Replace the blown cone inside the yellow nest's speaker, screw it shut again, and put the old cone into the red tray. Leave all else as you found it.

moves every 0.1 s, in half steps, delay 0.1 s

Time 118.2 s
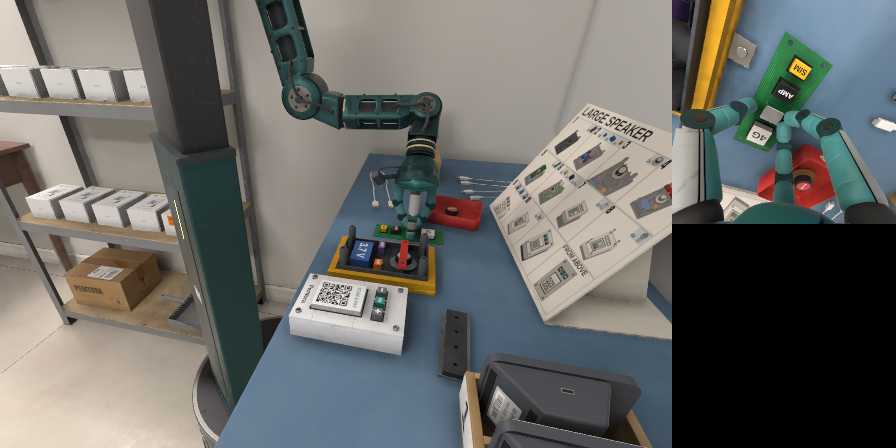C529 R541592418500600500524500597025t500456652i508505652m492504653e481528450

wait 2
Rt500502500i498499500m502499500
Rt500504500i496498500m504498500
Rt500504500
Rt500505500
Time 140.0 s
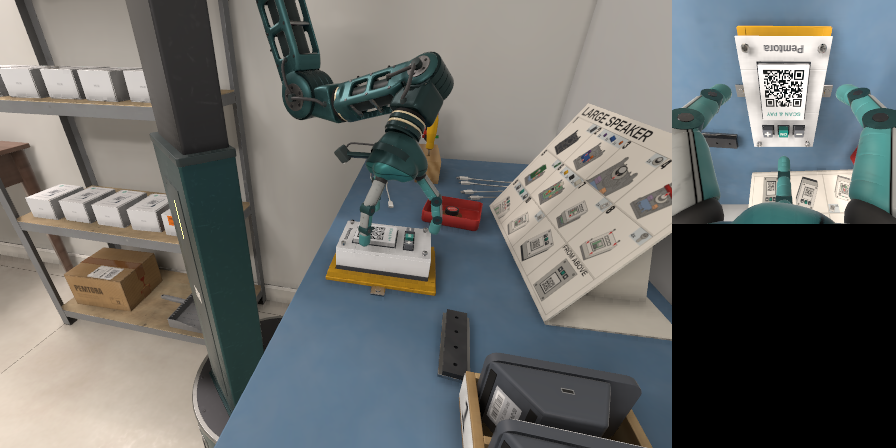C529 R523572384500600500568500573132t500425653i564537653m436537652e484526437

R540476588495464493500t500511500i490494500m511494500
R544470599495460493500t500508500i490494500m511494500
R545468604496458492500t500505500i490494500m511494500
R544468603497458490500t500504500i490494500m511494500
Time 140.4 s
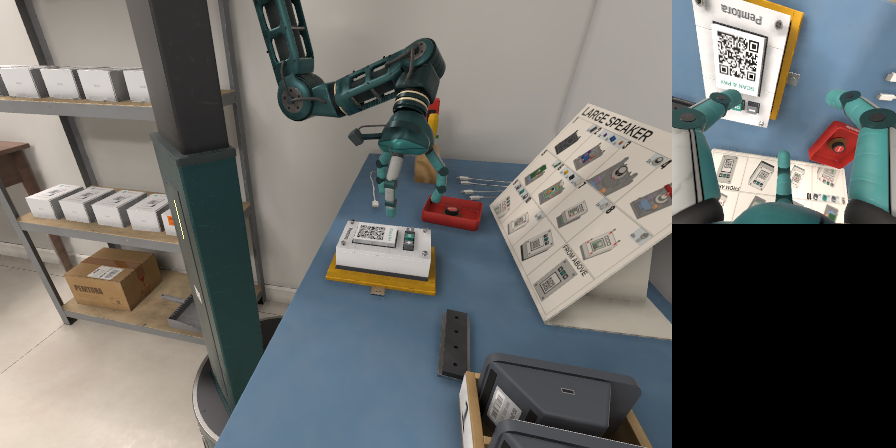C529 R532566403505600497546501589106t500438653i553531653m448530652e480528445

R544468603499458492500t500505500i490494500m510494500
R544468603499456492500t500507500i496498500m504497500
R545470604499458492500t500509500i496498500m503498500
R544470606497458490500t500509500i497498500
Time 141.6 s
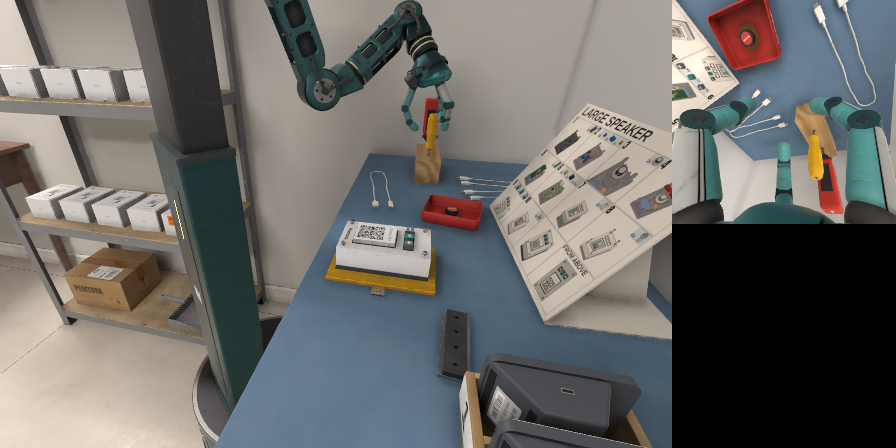C529 R560545469521598502462507592073t500454652i538522653m461522652e488526463

R535460604499468502500
R534460606498470503500
R533464607498472506500
R531466609498474509500
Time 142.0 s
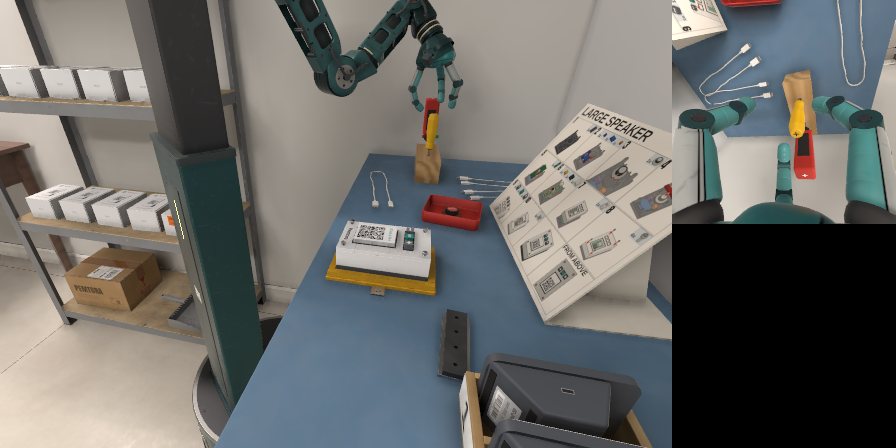C529 R567536492518598504442507581075t500454652i540523653m460523653e498520474

R529468609497478513500
R524470608495480516500
R518472603494482518500
R512480591492486517500
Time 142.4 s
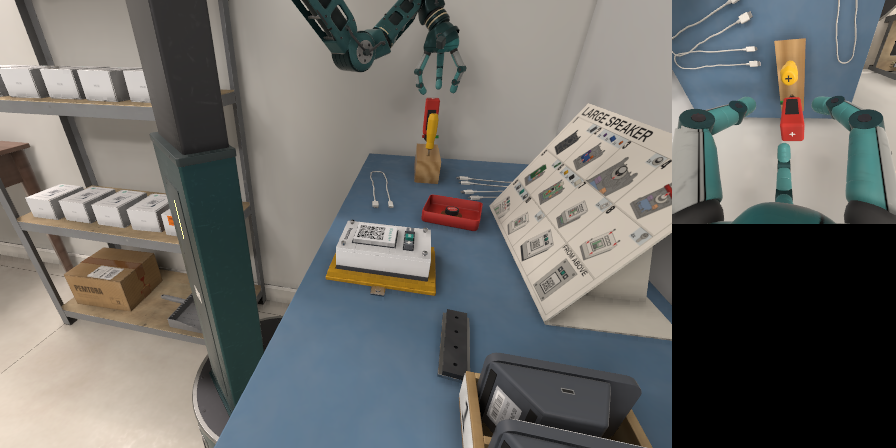C529 R573530515507600503429503570075t500454652i540523653m460523653e509507489

R507504559497492510500
R503526525499496504500
R500524503
hold
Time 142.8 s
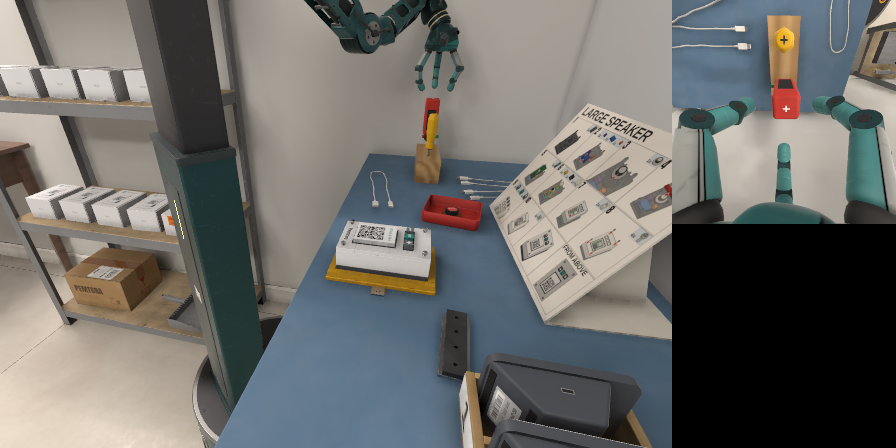C529 R574532526499600499425500566075t500454652i540523653m460523653e514497498

R501500498
hold
hold
hold
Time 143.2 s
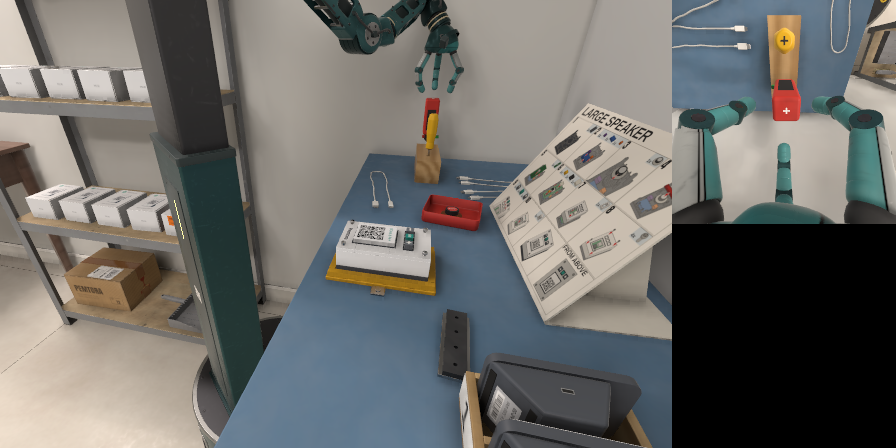C529 R574532526500600500425500566075t500454652i540523653m460523653e514498497

hold
hold
R497518500t500505500i495497500m504497500
R496540502
R496556502t500505500
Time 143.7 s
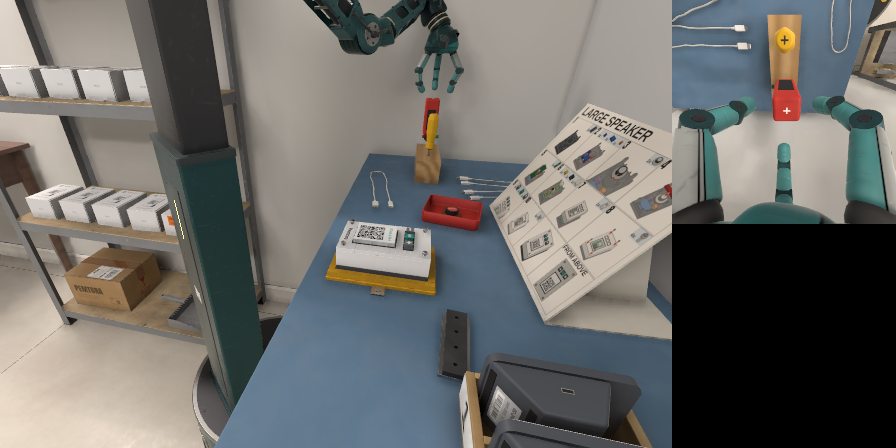C529 R574533526500600500425500566074t500455652i539522653m461523653e513498497

R498564499t500501500i499499500m501499500
R498568499t500509498i489494497m511494497
R501568498t500502500i498499500m502499500
R500568500t500506499i492495498m508496499
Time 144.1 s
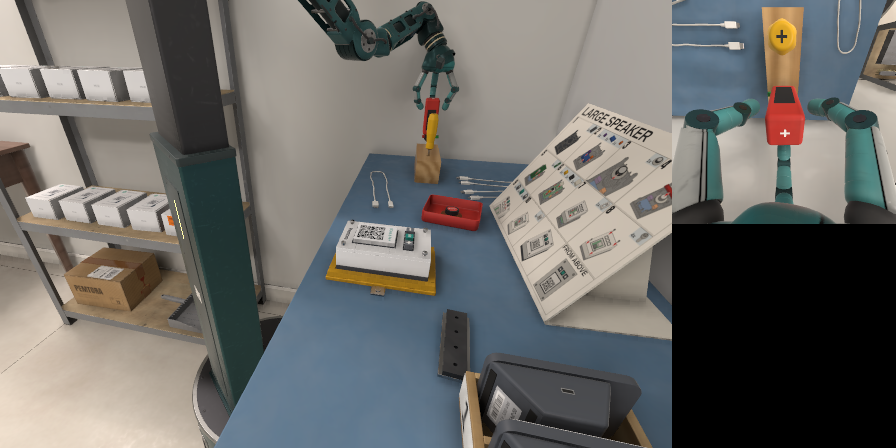C529 R573546526500600499425500566062t500461652i533519653m466520652e511501496

R500566500t500498501i504502501m497501501
R500558500
R500544500
R500526500
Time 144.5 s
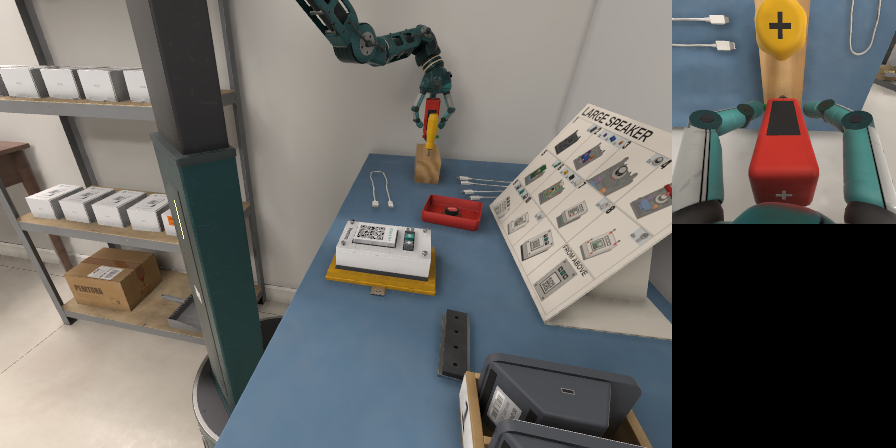C529 R573560526500600499425500566057t500463652i531518652m468518652e510503495

hold
hold
hold
Rt500503500i497499500m502499500
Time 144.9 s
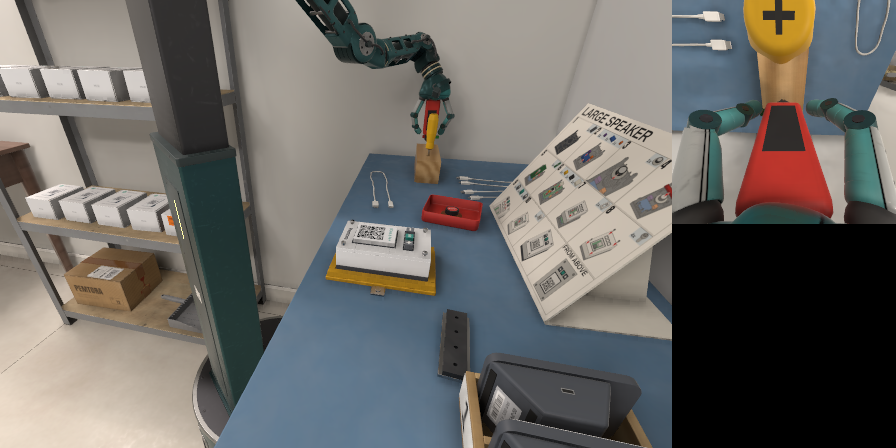C529 R573563526500600500425500566060t500462652i533519653m467519652e510503495

Rt500505500i496497500m504498500
Rt500505500
Rt500505500i496497500m504498500
Rt500505500i496497500m504498500
Rt500501500i496497500m504498500
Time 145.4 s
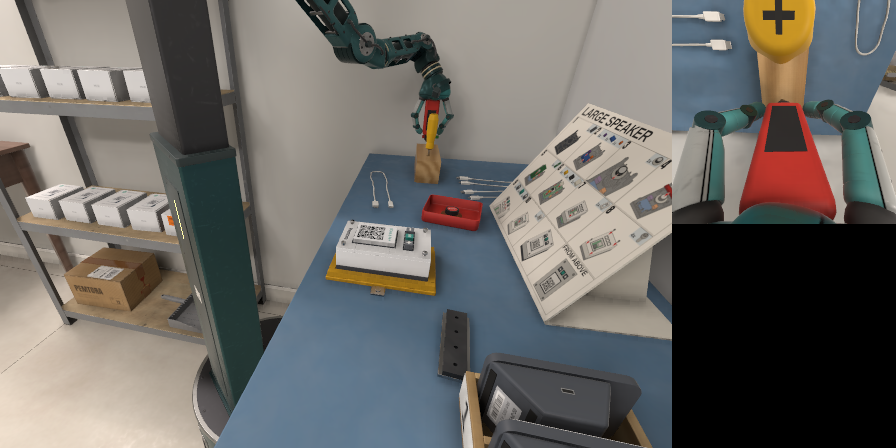C529 R573563526500600500425500566051t500467653i529517653m471517652e510503495

Ri500500499m504498501
Ri500500499m504498500
Rm504498500
Rm505497500
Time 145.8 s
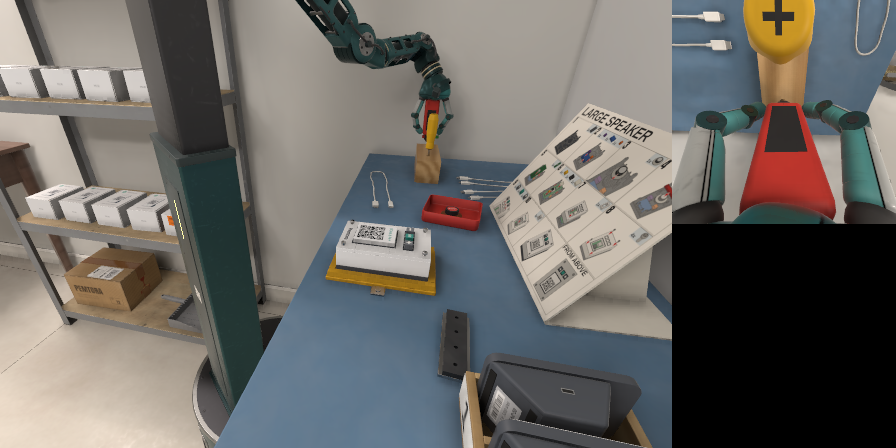C529 R573563526500600500425500566047t500467653i529516652m475514653e510503495

hold
Rm504497500
Rt500508497i492495497m508495496
Rt500521492i476486489m523487486
Rt500532484i463479477m535480473
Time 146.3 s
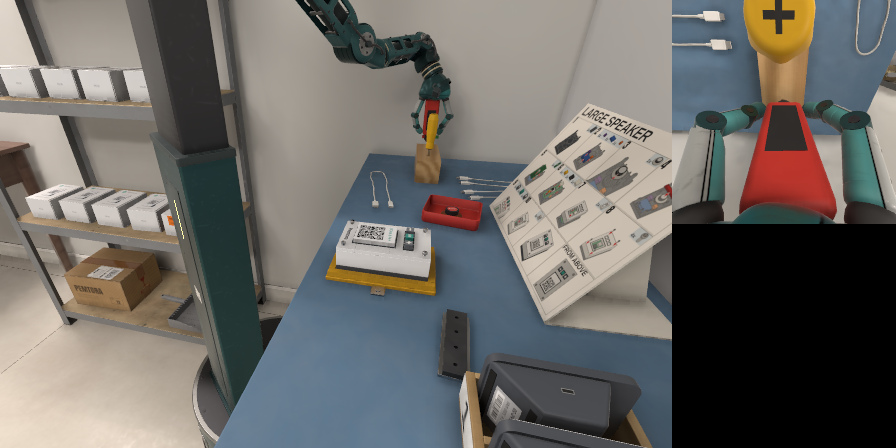C529 R573563526500600500425500566043t500468653i528516652m479512653e510503495

Rt500534482i461478474m537479470
Rt500533483m536479472
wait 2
R498486499
R498472499
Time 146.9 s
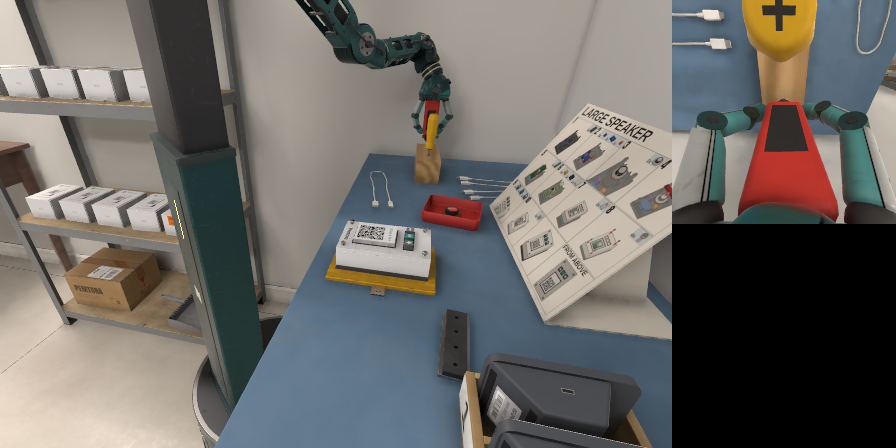C529 R574564526500600500425500566038t500470651i526515651m481511651e510503495

R498452499
R498436499
R500422500
R500418500
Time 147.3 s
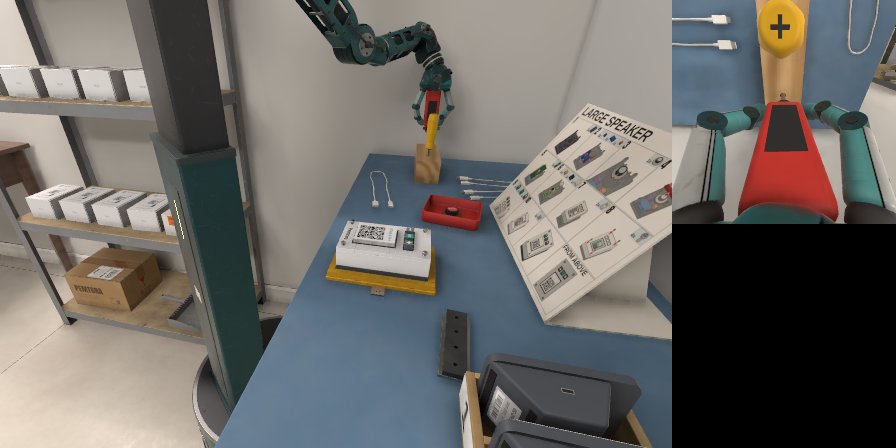C529 R573555526500600500425500566038t500470651i526515651m481511651e510503495

R497418498
R487428494502498501500
R453468488507494501500
R418512478510488500500
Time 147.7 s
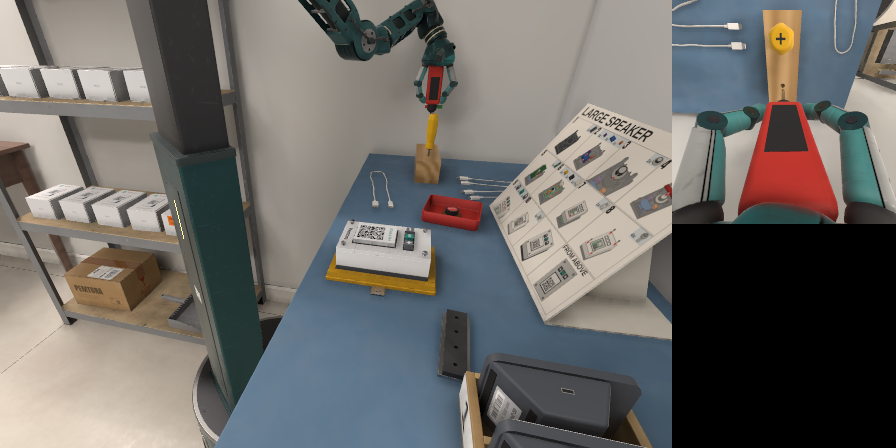C529 R572539525500600501425500566038t500470651i526515651m481511651e511501496

R400538472510486500500
R397542472510488500500
R400546472510488503500
R403546472510488503500
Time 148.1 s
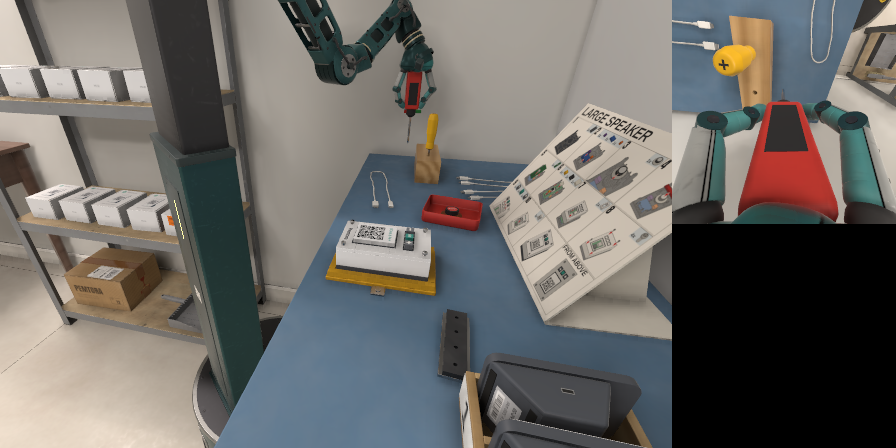C529 R553544521500600508419495559038t500470651i526515651m481511651e496516486

R401542470509488505500i463477474
R400540469509490507500i463477474
R401542468507492508500i463477474
R404544467504496508500i463477474
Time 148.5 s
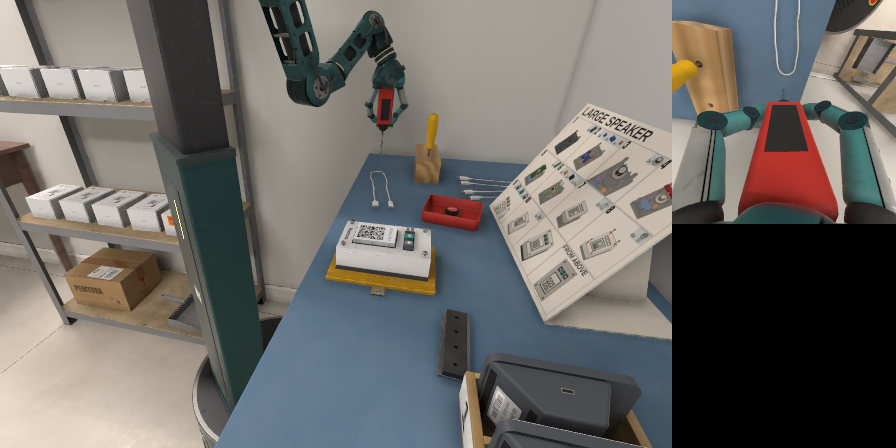C529 R532554515497599516415489551038t500470651i526515651m481511651e479527472

R410550465498500506500i463477474
R416558462492502504500i463477474
R424568458486504499500i463477474
R432574457482506496500i463477474
